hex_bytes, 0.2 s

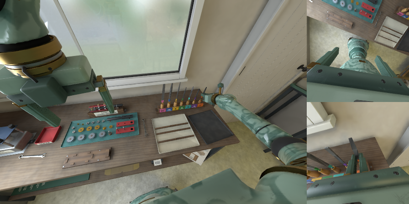R 377 518 566, -14 51 85, 99 -1 17, 10. L -162 192 144, 1 100 1, 95 -1 31, 110. Base. Camera 1348, 0 73 69, 100 0 0

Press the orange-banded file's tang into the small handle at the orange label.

77D803853800800800FFF800800800800800800000800800800
